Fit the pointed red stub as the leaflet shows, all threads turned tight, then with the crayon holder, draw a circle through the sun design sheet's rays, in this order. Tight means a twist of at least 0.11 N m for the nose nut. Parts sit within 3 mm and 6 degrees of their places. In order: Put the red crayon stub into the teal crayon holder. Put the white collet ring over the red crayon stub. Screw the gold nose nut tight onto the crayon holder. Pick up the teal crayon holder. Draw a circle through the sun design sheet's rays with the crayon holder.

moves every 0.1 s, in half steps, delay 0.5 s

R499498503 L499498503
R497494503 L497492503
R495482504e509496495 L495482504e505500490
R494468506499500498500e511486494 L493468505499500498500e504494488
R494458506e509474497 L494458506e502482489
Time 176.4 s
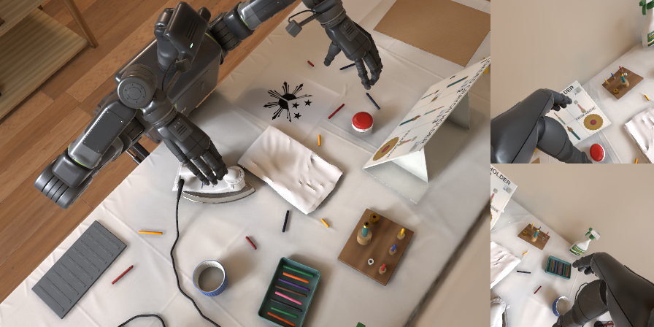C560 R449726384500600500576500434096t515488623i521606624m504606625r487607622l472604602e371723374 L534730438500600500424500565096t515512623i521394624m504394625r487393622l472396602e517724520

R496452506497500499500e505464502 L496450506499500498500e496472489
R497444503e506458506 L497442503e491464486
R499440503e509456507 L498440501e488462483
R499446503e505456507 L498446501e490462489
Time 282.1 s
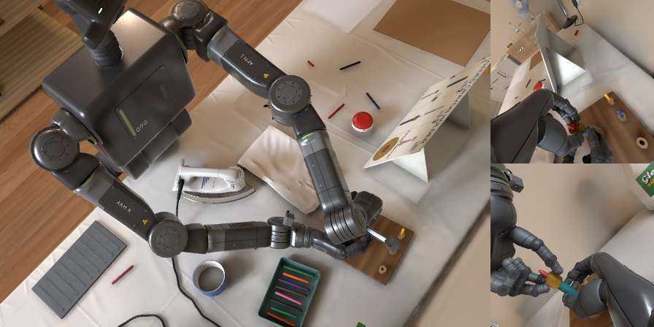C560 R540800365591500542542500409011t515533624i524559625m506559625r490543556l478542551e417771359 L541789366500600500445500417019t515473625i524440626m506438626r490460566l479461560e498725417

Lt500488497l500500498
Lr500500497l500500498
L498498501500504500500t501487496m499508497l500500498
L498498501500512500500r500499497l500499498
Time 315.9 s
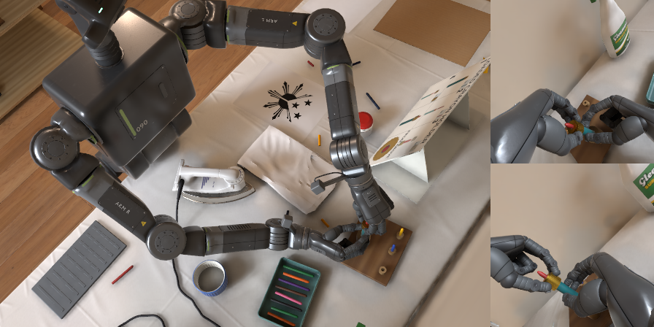C560 R539800364591500542542500409009t515534624i523558625m507558626r490543556l478542551e416770357 L540789365500600500447500585015t515469624i524442625m506438625r490457556l478458551e521722462

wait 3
L497498499500506500500
L497498499500510500500
R499496503t504533484 L498498501500514500500
L498498501500514500500
L498498501500514500500
L497498499500514500500
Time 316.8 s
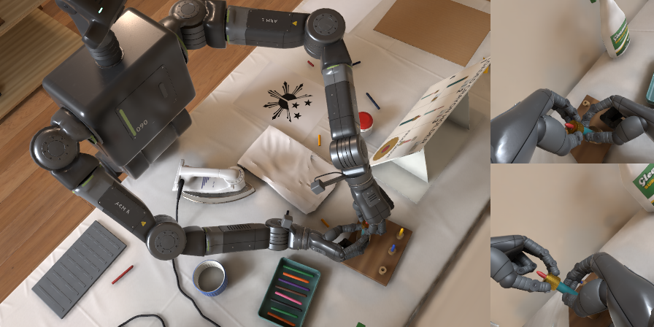C560 R539801364591500542542500409009t516534624i524558625m510558625r490543556l478542551e416770357 L540789365500600500447500585015t515469624i524442625m506438625r490457556l478458551e521722462

L497498499500514500500
L496498499500514500500
L496498499500514500500t501480493i498509497m500509497
L497498499498514501500t500482494i498508497m500508497
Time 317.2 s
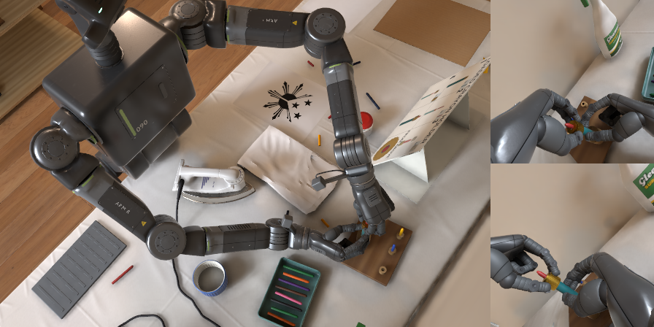C560 R539801364591500542542500409008t516534624i524558625m510558625r490543556l478542551e416770357 L540789365500600500455500589015t516469624i524442625m506438625r490457556l478458551e521722463

L497498499497512499500t500480493i498509497m500509497
L497498499499508498500t500477492i498511496m500510496
L496498501500506500500t500475490m499511495
L496498499500504500500
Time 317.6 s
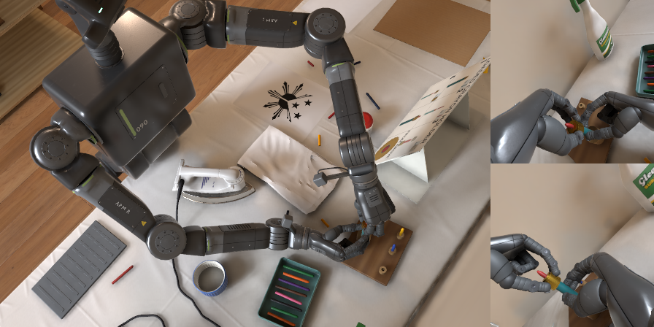C560 R539801364591500542542500409008t516534624i524558625m510557625r490543556l478542551e416770357 L540789365500600501463499593014t517469624i524442625m506439625r490457556l478458551e521722463

L497498499500504500500
Rt505533484m495482491 L497498499500504500500t499476491i497512496
L498498501500506500500
hold
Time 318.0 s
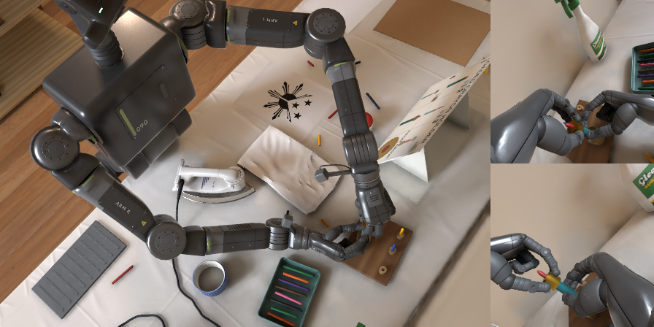C560 R539801364591500542542500409008t516534624i524558625m510557625r490543556l478542551e416770357 L540789365500600500471500596014t518469624i524442625m506439625r490457556l478458551e521723464

L498498501500506500500
hold
L497498499500506500500t498476491
L497498499499506498500
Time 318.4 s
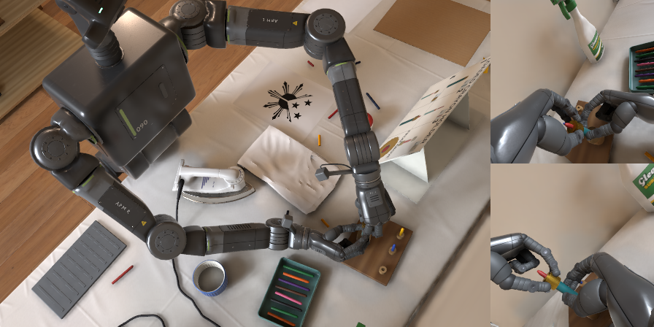C560 R539801364591500542542500409008t517534624i524558625m510557625r490543556l478542551e416770357 L540789365500600500474500597013t518468624i524442625m505439625r490457556l478458551e521723464

L497498499499508498500
L497498499500512500500
L497498499500514500500t497476491m501511495
L497498499500514500500
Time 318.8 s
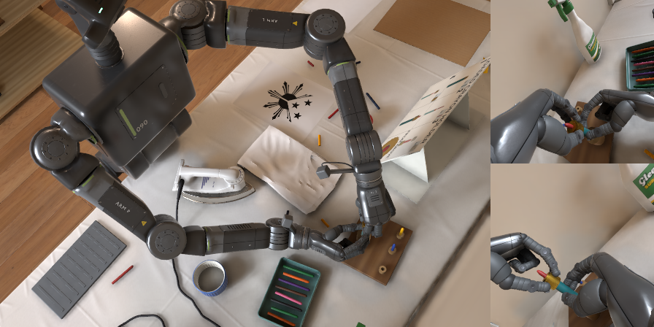C560 R539801364591500542542500409008t517534624i525558625m510557625r490543556l478542551e416770357 L540789365499600500477500597013t518469624i524442625m505440625r490457556l478458551e521723464

L497498499500510500500
hold
Lt496476491i498509496m499511495
Ri496485494m495482490
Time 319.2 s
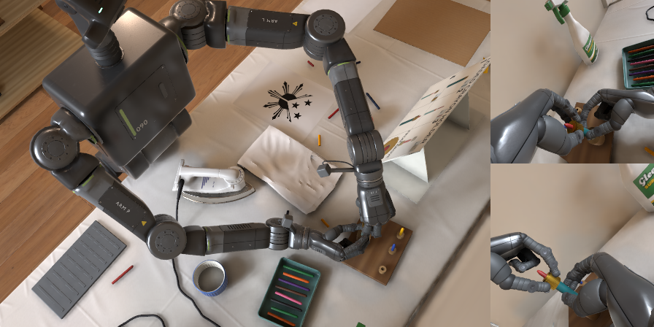C560 R539801364591500542542500409008t517534624i524558625m510557625r490543556l478542551e416770357 L540789365500600500482500598013t518469624i524442625m505440625r490457556l478458551e521724464

hold
L497498499499504498500
L497498499499510498500
Ri498484493m497483491 L497498499500514500500
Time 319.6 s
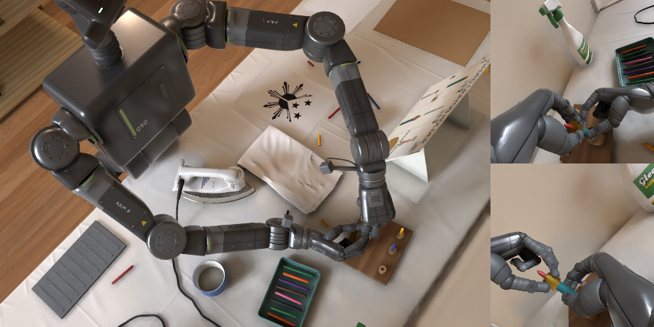C560 R539801364591500542542500409008t517534624i524557625m510557625r490543556l478542551e416770357 L540789365499600500489500599013t518469624i524443625m507439625r490457556l478458551e521725463

L497498499500516500500
Rt501516493i498487495m499495498 L492498496500516500500i499503499m500514494
Rt499508497i497488496m500502502r500500501 L492498496500516500500
Rt497491506i500502501m501507507r500497510l501497509 L492498496500514500500
Rt497493505
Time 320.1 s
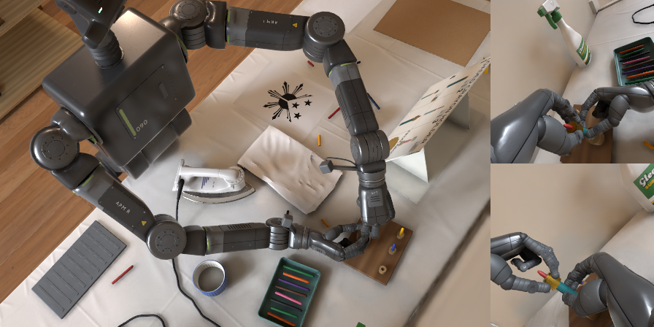C560 R539800364591500542542500409006t517536624i523557625m508557625r490543556l478542551e416770357 L540789365500600500492500600012t516468624i523444624m505439625r490457556l478458551e521725463

Rt498495504m501506505
R497498499t498499499i499495498m500503501r500500502l500500501 L498498501500500500500
Rt498499499r500500499l500501499 Lt503476491i500502499m500515493
Rt498501499i499492498m500501500r500501498l500501498
